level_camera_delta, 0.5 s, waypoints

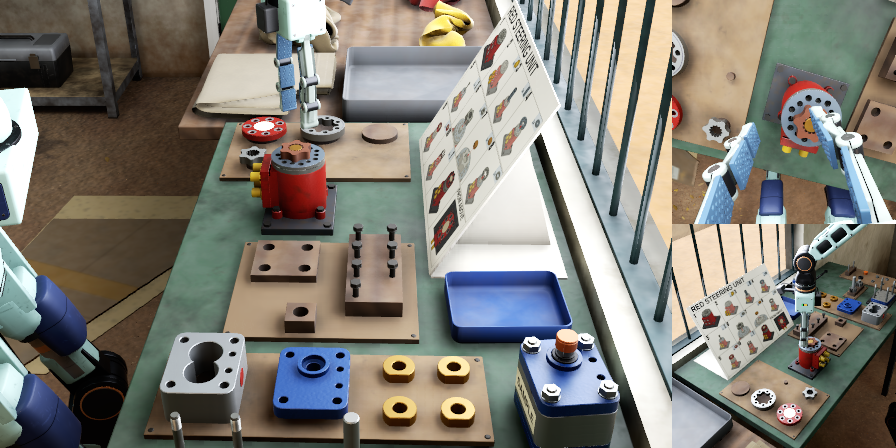R -70 540 1195, 1 100 1, 48 1 -88, 60. Base. Camera 1527, -1 53 85, 100 2 0

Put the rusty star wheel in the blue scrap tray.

R495510462499502501500 B500500500
